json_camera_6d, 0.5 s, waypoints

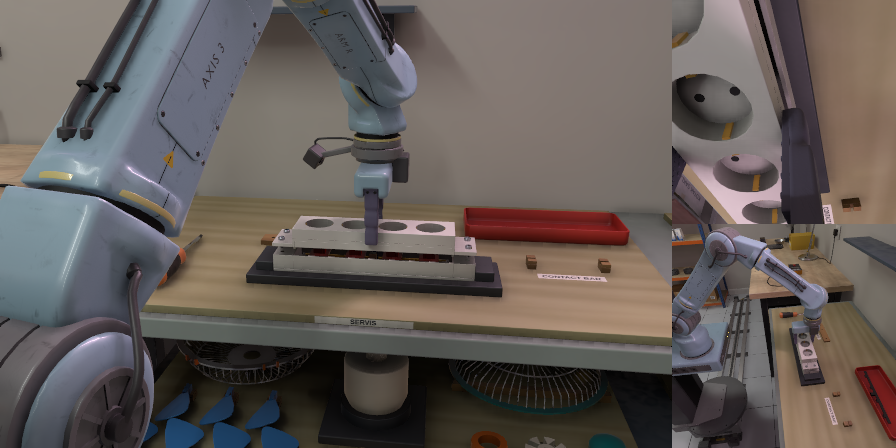R 56 -5 895, 1 95 32, 16 -31 94, 57. Base. Camera 367, -1 -95 -32
{"arm": {"position": [0.056, -0.005, 0.895], "rotation": [-0.988, -0.044, 0.151, 0.157, -0.314, 0.936], "gripper": 0.057}, "base": [0.000, 0.000, 0.000]}

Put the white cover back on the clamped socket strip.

{"arm": {"position": [0.058, -0.002, 0.900], "rotation": [-0.987, -0.047, 0.152, 0.159, -0.313, 0.936], "gripper": 0.048}, "base": [0.000, 0.000, 0.000]}
